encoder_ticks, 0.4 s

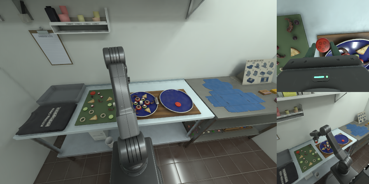R joints -9 55 63 0 61 9, 682 38 95, 0 1 -100, 0 -100 -1, 49. Torso joints 520. Base. Head -7 42. Camera -84 -10 718, 74 -9 -67, -12 -99 0
1941,2677,2767,2052,2745,2153,49,520,0,0,2048,1970,2526

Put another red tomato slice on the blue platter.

2057,2648,2829,2049,2714,2039,48,520,0,0,2048,1971,2526
